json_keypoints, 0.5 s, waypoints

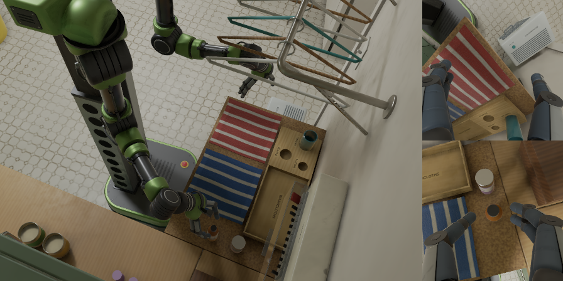R 440 -386 1006, 55 -15 -82, -26 -97 0, 56, tips 0 -36 145, 12 37 147, -12 37 147. L 455 234 1011, -1 -2 -100, 76 64 -2, 126, tips 0 75 145, 12 -74 147, -12 -74 147. Base. Camera 496 -760 2285, -10 47 -87, 96 29 4
{"right": {"points": [373.3, -367.8, 1104.6, 449.6, -348.9, 1006.3, 430.0, -422.6, 1006.4], "thumb": [0.0, -36.5, 145.3], "index": [11.5, 36.8, 146.7], "middle": [-11.5, 37.1, 146.8]}, "left": {"points": [456.5, 236.2, 1131.0, 511.0, 281.2, 1009.5, 399.3, 187.1, 1012.5], "thumb": [0.0, 75.2, 145.4], "index": [11.5, -74.1, 146.5], "middle": [-11.5, -74.1, 146.5]}, "base": [0.0, 0.0, 0.000]}

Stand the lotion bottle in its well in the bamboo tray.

{"right": {"points": [380.5, -372.0, 1045.0, 455.3, -359.4, 946.6, 438.9, -420.8, 946.9], "thumb": [0.0, -27.3, 145.4], "index": [11.5, 28.1, 146.7], "middle": [-11.5, 28.4, 146.8]}, "left": {"points": [456.8, 236.0, 1131.0, 511.2, 281.0, 1009.5, 399.4, 186.9, 1012.5]}, "base": [0.1, 0.0, 0.000]}
